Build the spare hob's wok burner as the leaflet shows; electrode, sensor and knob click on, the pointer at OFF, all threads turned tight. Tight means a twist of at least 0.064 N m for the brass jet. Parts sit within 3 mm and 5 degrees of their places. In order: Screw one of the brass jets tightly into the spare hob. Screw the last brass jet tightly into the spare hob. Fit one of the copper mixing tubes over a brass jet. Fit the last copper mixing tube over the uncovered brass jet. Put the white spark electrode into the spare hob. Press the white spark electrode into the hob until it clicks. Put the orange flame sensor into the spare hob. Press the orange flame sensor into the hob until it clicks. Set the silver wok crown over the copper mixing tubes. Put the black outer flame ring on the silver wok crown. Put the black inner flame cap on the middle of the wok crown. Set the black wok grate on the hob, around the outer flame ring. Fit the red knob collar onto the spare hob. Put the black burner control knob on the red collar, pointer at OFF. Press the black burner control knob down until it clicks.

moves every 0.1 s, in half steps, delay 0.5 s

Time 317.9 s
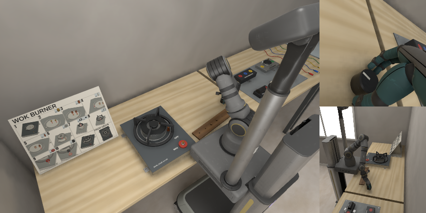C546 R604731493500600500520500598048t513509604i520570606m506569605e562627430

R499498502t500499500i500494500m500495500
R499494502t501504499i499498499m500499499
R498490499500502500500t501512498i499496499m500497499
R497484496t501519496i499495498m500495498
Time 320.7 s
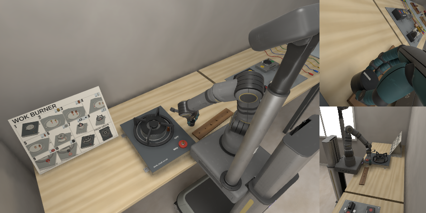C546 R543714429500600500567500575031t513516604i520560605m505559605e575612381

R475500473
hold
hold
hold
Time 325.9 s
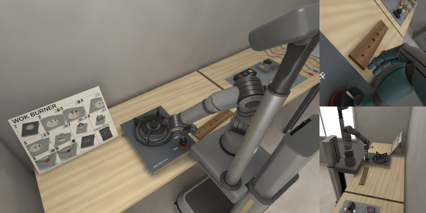C546 R535713406500600500579500562047t512509604i520569605m506569605e573614376

R500504500
R500494500t502502501
R500484500t502502501
R501484503
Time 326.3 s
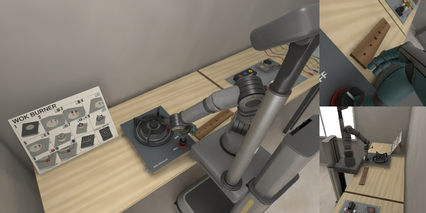C546 R535714407497600498579503562048t512508604i520569605m506569605e573613376

R501486503504500497500t500499500
hold
hold
hold
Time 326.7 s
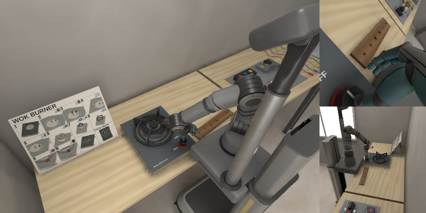C546 R535713406498600498579502562046t513510605i520569605m506569605e574613377

R501500503
R501498503t499495500i500505500m500506500
R501492503t499494500i500506500
R499480502500498500500
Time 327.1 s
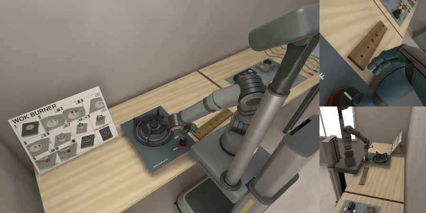C546 R535711406500600500579500562047t513510605i520569605m506569605e574613377

R498466504500494500500
R492452503500480500500
R485442504500462500500
R476436504498440499500
R467432504498420499500
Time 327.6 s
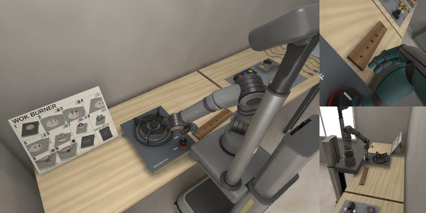C546 R535710406500600501579500562056t513505605i520574605m506574605e575613378

R462434506500408500500e543502629
R460438505500406500500e540512623
R464448505502420501500e532518601
R474460503500440500500
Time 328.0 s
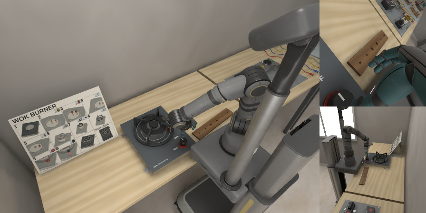C546 R533702406500600500569500572058t512504605i520575605m506575605e580610385

R485476504500462500500
R492488503
hold
hold
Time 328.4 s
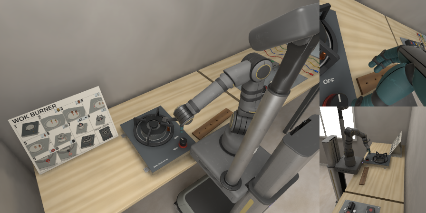C546 R527691407501600500525500597058t512504605i520575605m506575605e587609406

hold
hold
hold
hold
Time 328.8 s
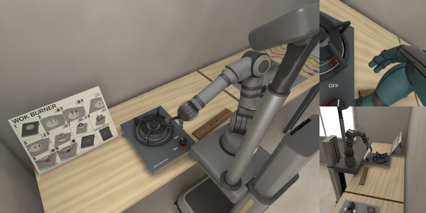C546 R524687407501600500503500600058t512504605i520575605m506575605e591612415

R502500501
hold
hold
hold
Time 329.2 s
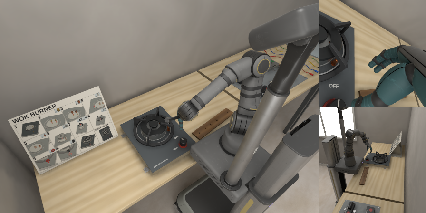C546 R524687407501600500503500600058t512504605i520575605m506575605e591612415

hold
hold
hold
hold
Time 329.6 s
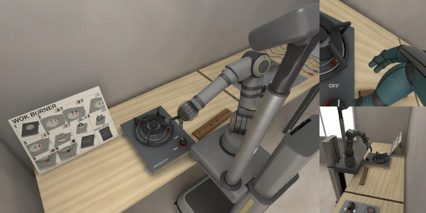C546 R524687407501600500503500600058t512504605i520575605m506575605e591612415

done
